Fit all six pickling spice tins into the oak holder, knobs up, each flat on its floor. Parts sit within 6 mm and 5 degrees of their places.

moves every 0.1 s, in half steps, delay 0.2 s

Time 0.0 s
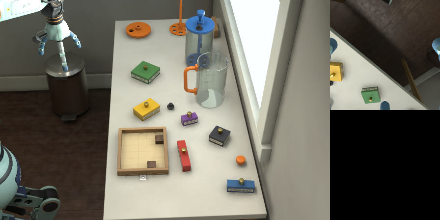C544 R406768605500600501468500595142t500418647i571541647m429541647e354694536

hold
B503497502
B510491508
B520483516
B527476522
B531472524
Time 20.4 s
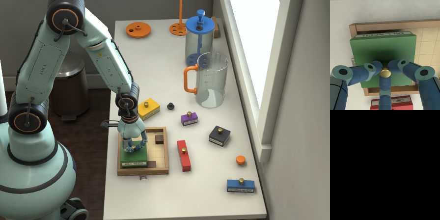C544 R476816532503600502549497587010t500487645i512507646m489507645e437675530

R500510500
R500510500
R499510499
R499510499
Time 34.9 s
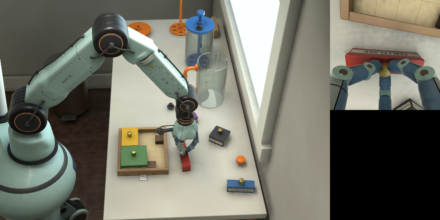C544 R522824538500600500528500596012t500486646i512507646m488507646e465696533

R499466501
R492446500
R482434500500502500500t500521488i475485481m526484480
R455444501500508500500t500524485i472483477m529482476
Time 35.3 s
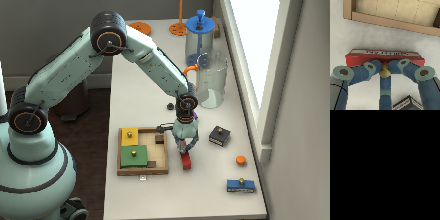C544 R521821538500600500528500596011t500486646i512507646m489507646e463694533

R429464499500510500500t500526483i469482474m532481473
R422488500500510500500t500527482i468481472m533480471
R429504499500510500500
R448518499
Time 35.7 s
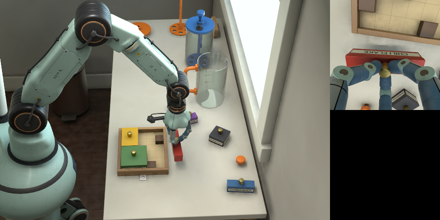C544 R512810538501600500533500595011t500487646i512507646m489507646e452684532

R467524500500504503500
R483522502
R493516501
hold
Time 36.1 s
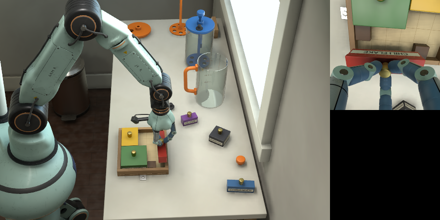C544 R501813538501600500537500593010t500487646i512507646m489507646e447681532

hold
hold
R500502500499502499500
R500504497500504497500
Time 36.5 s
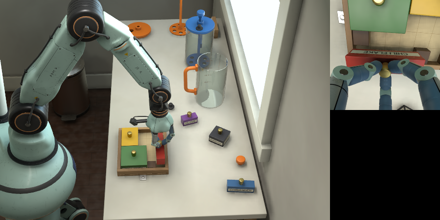C544 R500815538500600500538500593010t500487646i512507646m489507646e449682532

R500506497500504497500
R500506497
R500508500
R500508500
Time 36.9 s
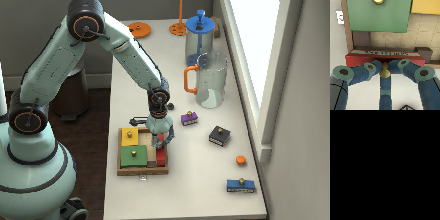C544 R500816538502600500540500592010t500487646i512507646m489507646e449682532

R500510500
R500510500
R500510500
R499510501
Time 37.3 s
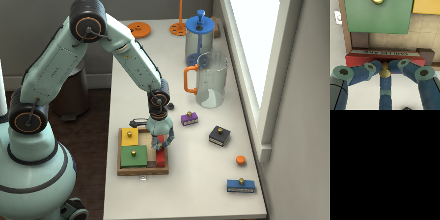C544 R500818538502600500540500592010t500487646i512507646m489507646e450683533

R499512501
R500512500
R501510499
R500510500
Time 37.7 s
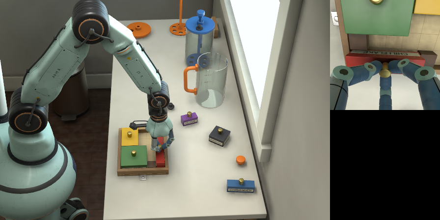C544 R500820538501600500540500592010t500487646i512507646m489507646e452685533

R500510500
hold
hold
hold
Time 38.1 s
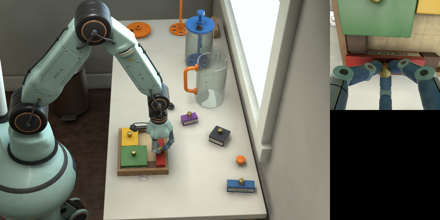C544 R500822538502600500540500592011t500487646i512507646m489508646e453686533

Rt500518490i477487484m523485483
R500500500t500504498i494497497m506496497
R500498500t500498500i501501500m499501500
R500496500t500497500i503502500m497502500
R500482500t500494500i505503500m494503500
R503466500t500487500i511506500m488506500
R521458508t500490500i509505500m490505500
R542458519
